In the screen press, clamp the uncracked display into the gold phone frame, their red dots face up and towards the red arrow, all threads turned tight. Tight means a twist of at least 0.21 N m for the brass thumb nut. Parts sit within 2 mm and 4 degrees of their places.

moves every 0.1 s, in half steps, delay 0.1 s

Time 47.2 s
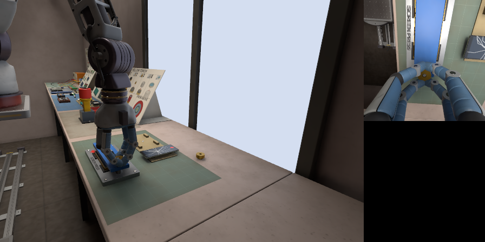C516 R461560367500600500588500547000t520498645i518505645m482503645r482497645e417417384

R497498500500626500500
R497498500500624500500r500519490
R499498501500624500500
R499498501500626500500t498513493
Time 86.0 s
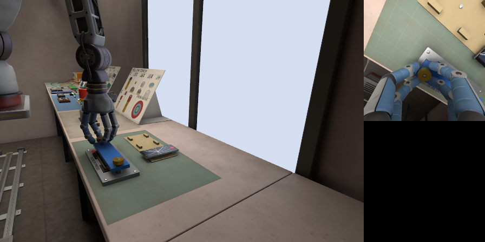C516 R436561402500600500600500493017t519483647i518517647m482517647r482483647e412407405

R500500500500376500500
R500500500501374501500
R500500500501374501500
R500500500500374500500
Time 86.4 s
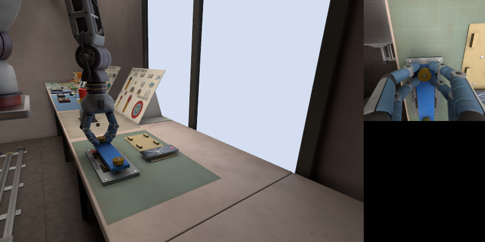C516 R436560402499600500567500574017t519483647i518517647m482517647r482483647e412407405

R500500500500374500500
R500500500500374500500
R500500500500374500500
R500500500500374500500
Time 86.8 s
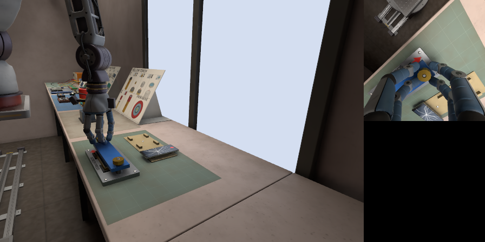C516 R436561402500600500484500599017t519483647i518517647m482517647r482483647e412407405

R500500500500374500500
R500500500500374500500
R500500500500382500500
R500500500500424500500
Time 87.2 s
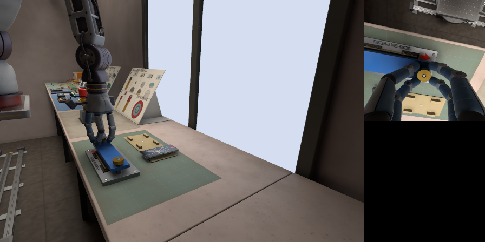C516 R436561402500600500413500549017t519483647i518517647m482517647r482483647e412407405

R500500500500470500500
hold
hold
Rt500502500i500497500m500497500r500502500
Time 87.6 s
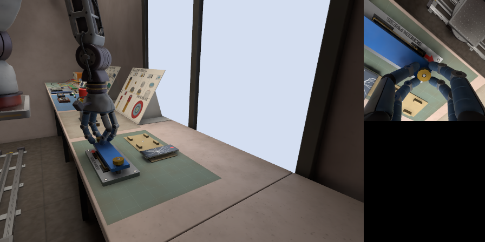C516 R436561402500600500404500528017t519483647i518517647m482517647r482483647e412407405

R500500500500502500500t500505500i500494500m500494500r500505500
Rr500505500
R500500500500502500500t500505500i500494500m500494500r500505500
R500500500500504500500t500505500i500494500m500494500r500505500
R500500500500506500500t500505500i500494499m500494499r500505500
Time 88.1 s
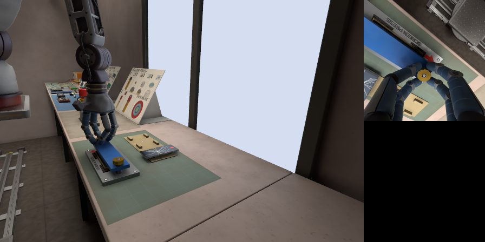C516 R436560402500600500404500529005t519489647i518510647m482510647r482489647e412407405

R500500500500510500500t499500500i500494499m500498499r500506500
R500500500500520500500t500501499i500497499m500497499r500502499
R500500500500558500500t500508496i500490495m500488495r500509495
R500500500500598500500t500514493i500482491m500480490r500517491
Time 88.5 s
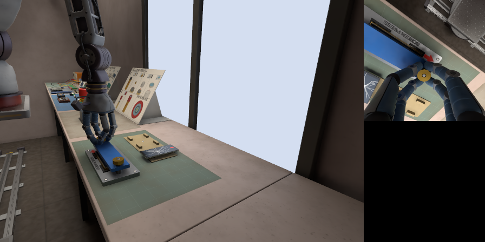C516 R436560402500600500407500537002t518490647i518507647m482509647r482492647e412407405

R500500500500620500500t500514493i500480489m500479489r500519490
R500498500500624500500t500510496i500484492m500485492r500514493
R500498500500626500500t499509496i500485491m500484491r500514492
R499498499500626500500t499511495i500482490m500482490r500517491
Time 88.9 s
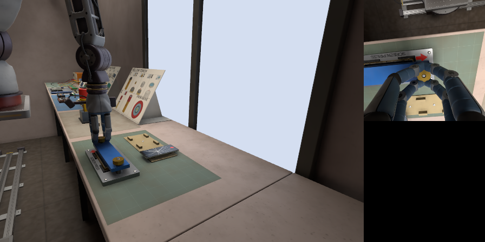C516 R436561403500600500469500595000t519496644i518502645m482502645r482497645e412407405

R499498499500626500500t499512494i500481489m500481489r500518490
R499498499500626500500
R499498499500626500500m500480489
R499498499500626500500
